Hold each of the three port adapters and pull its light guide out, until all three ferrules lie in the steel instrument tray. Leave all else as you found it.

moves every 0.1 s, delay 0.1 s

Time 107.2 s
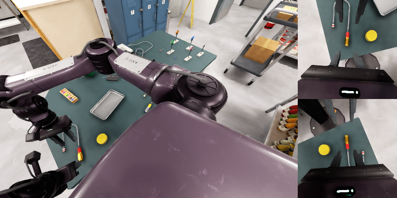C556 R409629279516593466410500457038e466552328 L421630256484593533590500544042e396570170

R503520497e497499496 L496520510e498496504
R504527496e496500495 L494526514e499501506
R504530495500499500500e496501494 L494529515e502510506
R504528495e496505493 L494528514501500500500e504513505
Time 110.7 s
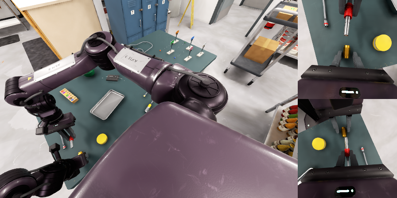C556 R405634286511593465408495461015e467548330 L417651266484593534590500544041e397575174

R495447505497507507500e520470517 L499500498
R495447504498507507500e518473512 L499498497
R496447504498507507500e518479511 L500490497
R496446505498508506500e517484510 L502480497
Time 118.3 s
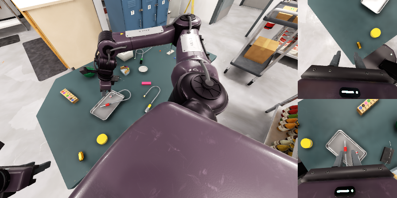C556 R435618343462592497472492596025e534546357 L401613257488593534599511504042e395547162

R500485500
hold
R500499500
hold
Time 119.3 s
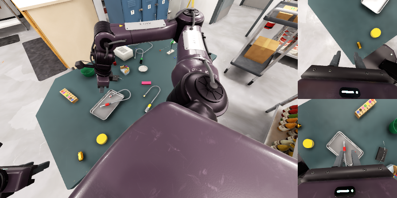C556 R436613343462592499472489595025e535542356 L401613257488593534599511504042e395544161

hold
B501498499
B502493498
B504486496
B507478493
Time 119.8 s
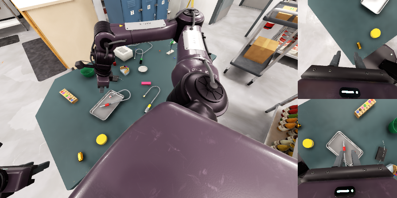C556 R436612344462592499472489595025e535542357 L401613257488593534599511504042e396544162

R502501502 B509470491
B511463489
B513457487
B514451485
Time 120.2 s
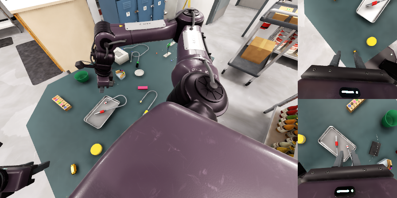C556 R436613344462592499472489595025e535543357 L401613257489593534599511504042e396544162

B515446483
B517442482
B518439481
B518436480
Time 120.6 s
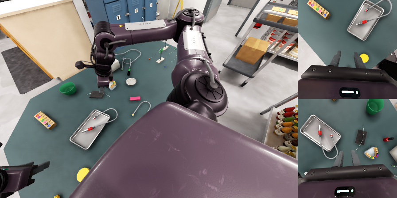C556 R436613343462592499472489595025e535542357 L401613257488593534599511504042e395544162

B519434480
B519433480
B519433479
B519433479
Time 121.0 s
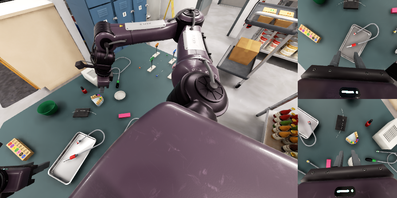C556 R436613343462592499472489595025e537542360 L401613257488593534599511504042e396544166

B518435480
B517439481
B517442482
B516446484
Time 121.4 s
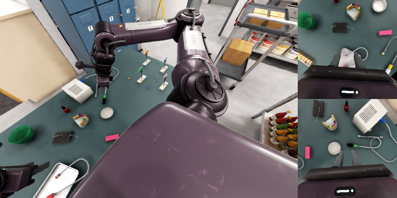C556 R436613343462592499472490595025e535542356 L401613256488594533599511504042e395544161

B514451485
B513457487
B511463489
B509470491
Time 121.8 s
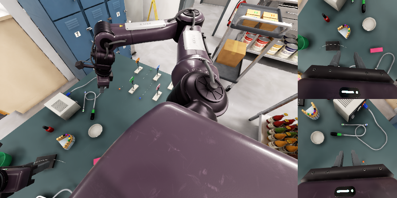C556 R436613343462592499472490595025e535542356 L401613256488594533599511504042e395544161

B507477492
B505485495
B502493498
hold
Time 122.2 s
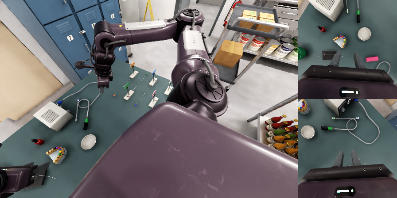C556 R436613343462592499472490595025e535542355 L401613256488594533599511504042e395544160

hold
hold
hold
hold
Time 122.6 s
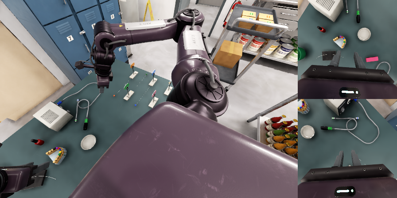C556 R436613343462592499472489595025e535542357 L401613257488593534599511504042e395544162

hold
hold
R500499498500500500513 L501500500
R499500498500498500500 L502502504
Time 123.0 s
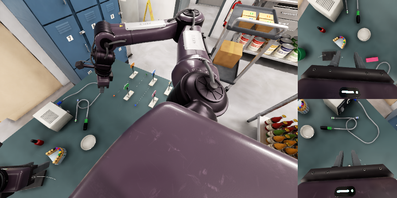C556 R436613343462592499472489595025e535542356 L401613257488593534599511504042e395544161

R497502497500495500500 L503506511500499499500
R494504494500491499500 L506512522501497498500
R491506491499487499500 L509517533502496497500
R488508490499483499500 L511521541502495497500
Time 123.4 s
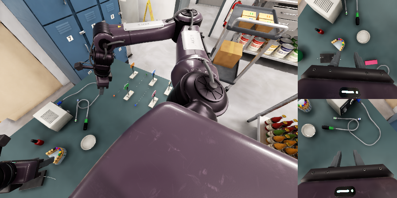C556 R434614342462593496465490593038e533542357 L402616262489593534599509506042e393545168

R487509489499482499500 L512523546502495497500
R487509488499481499500 L512524548502495497500e497513549
R488509487500481499500 L512524546502495497500e501512547
R487508487500481499500 L511521539502495497500
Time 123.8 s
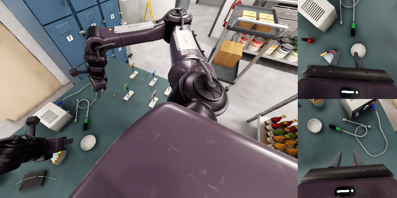C556 R428618337468593483438492578038e522542357 L408627284492593535599503514042e392552193

R487508487499481499500 L509516531502496498500
R487508488499481499500 L505509519
R487508488499481499500e469496494 L502504509501499499500
R488508488500481499500 L501501503
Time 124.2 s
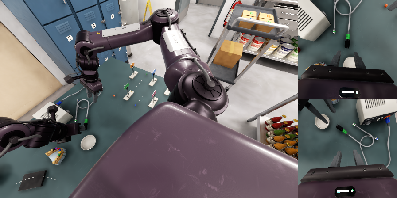C556 R422622332474593475420494560038e513542356 L411634296492593536598501519042e393555201

R487508488500481499500
R488509488499481499500
R488509489499481499500
R488509489500481499500
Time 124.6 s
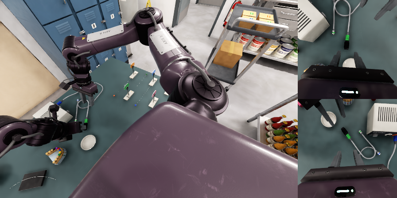C556 R417626328485593468406496534038e500541352 L411634297493593537598500519042e393556202

R488509489500481499500
R488508489499482499500
R488508489499482499500
R489508490500483499500
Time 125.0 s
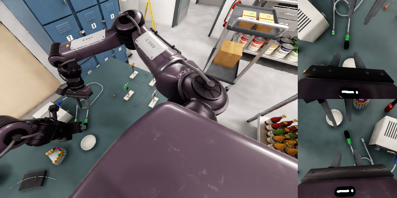C556 R411630324496593464400498505038e486541346 L411634297493593537598500519042e394556202

R491506492500485499500
R494504494500489499500
R497502496500494500500
R499500498
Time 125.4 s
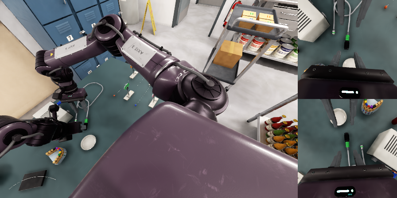C556 R407634321506593463401500483038e474541337 L411634297493593537598500519042e394556202

R501500499500499500500
hold
hold
R501499499
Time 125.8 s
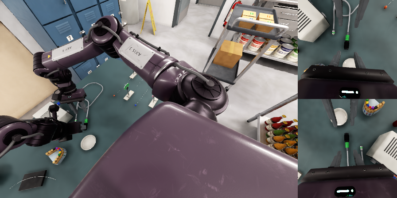C556 R406634320507593463402500480038e473541335 L411634297493593537598500519042e394556202

hold
hold
R502499499
hold
hold
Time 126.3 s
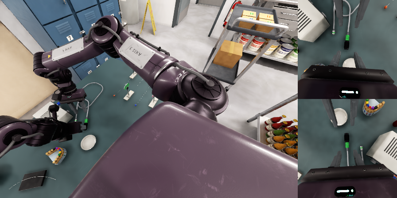C556 R407634320507593463402500480038e473541335 L411634297493593537598500519042e394556202

hold
R501503498 L500503501
R502507496500501500500 L500507502
R503514494 L500514505
R503519492500501500500 L499519508500501501500
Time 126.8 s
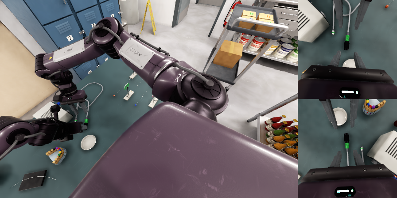C556 R407636319507593463402500481038e473542336 L411636298493593537598500519042e394557203

R503522490501501500500 L499522508
R503521490 L498521507
R503518491500501500500 L499518507e504507509
R502515493500501500462 L499514506501501500460
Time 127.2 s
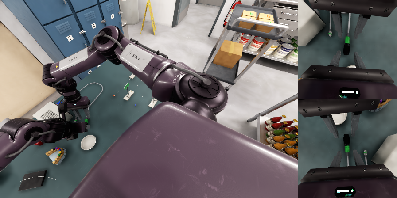C556 R408647315507593463402500483038e472549335 L410647302493593537598500518042e396562208

R502511495 L500510503500501500460
R502506497 L500506501500500500460
R501502498 L500502500500500500460
L501500500
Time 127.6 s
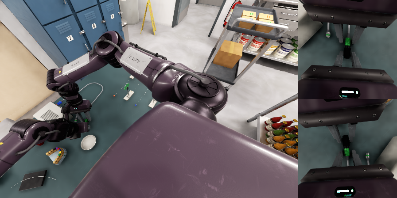C556 R408651314507593463401500483022e472551335 L410650303493593537598500518022e397564209

R500499499
hold
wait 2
R500499502500500501500
R499499505
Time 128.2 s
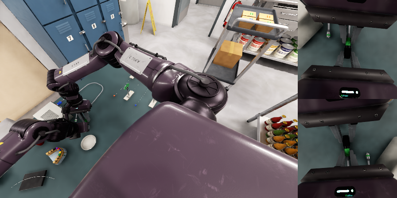C556 R408651314507593463402501483015e472551335 L410650303493593537598500518021e397564209

R498499512
R497498518
R495498523
R495497524
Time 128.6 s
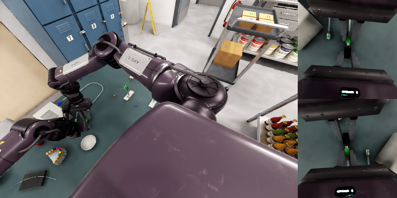C556 R407651318507592462402500482015e471552334 L409650305493592538598500518021e397564209

R496490520
R498484510
R501483504
R501485500
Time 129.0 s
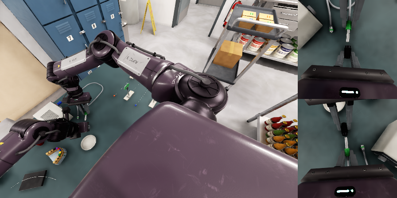C556 R406646325506593464401500483015e470550333 L410650304493593537598500518021e397564209

R501491499
hold
R502499499
hold
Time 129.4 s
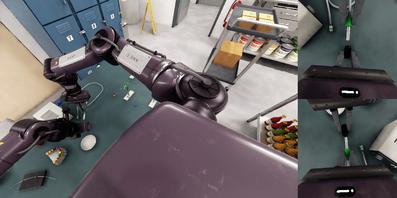C556 R406643325506593463401500483015e471548334 L410650304493593537598500517021e397564209

hold
hold
hold
hold
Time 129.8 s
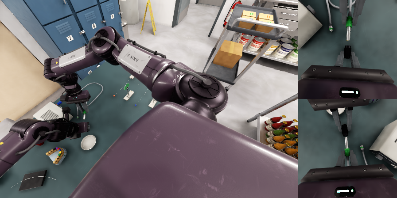C556 R406643325506593463401500483015e471548334 L410650304493593537598500517021e397564209

hold
R501494500 L501500499500500500521
R500486500500500501500
R500475502499500503500e506485507
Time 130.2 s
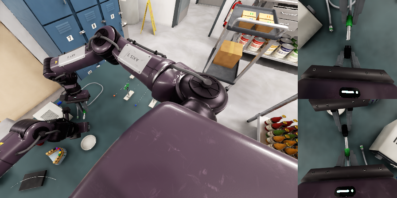C556 R406642326506593463401500483015e471547334 L410650304493593537598500517021e397564209

R500466503499500504500e510479508
R499456504499500505500
R499450504499500506500
R498447505499500506500 L499499499
